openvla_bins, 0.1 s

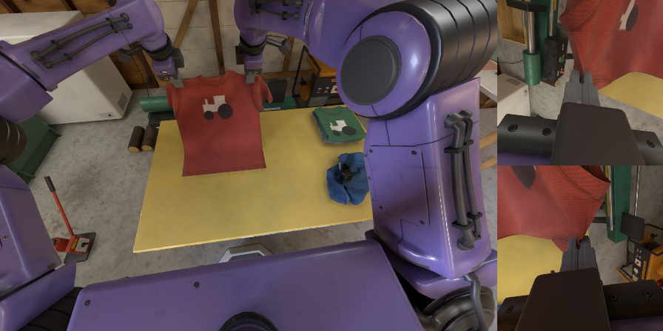R 4 -301 567, -5 17 98, -12 -98 16, 4. L -233 -277 549, -5 16 99, 12 98 -15, 4. Base. Head -8 58. Camera 572, 0 -53 -85

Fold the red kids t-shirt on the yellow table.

130 120 119 135 127 128 16 130 120 119 136 127 129 0 128 128 128 128 128
